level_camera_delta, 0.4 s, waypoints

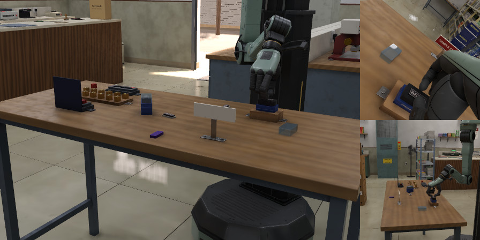R 290 337 1338, -2 100 -4, -51 -4 -86, 5, tips 23 39 128, 24 74 130, 8 52 89, -14 48 79. Base. Camera 403, 0 29 96, 100 -1 0

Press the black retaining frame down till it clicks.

R500505501500500500502t500499500i500501500m500500500r500500500 B500500500
